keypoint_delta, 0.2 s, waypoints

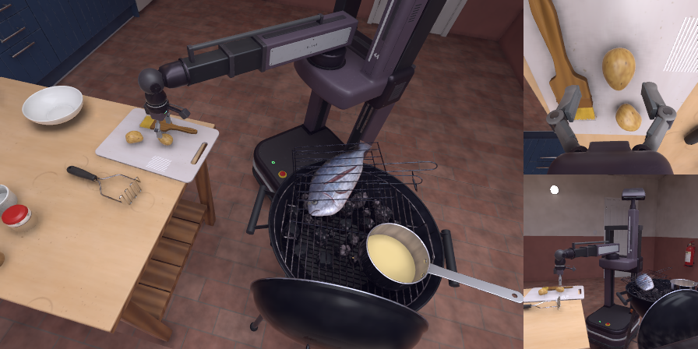R -299 711 701, -3 100 1, -20 0 -98, 62. Camera 849, 5 81 59, 100 -6 0

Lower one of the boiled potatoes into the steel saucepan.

R490500494508500498508500498
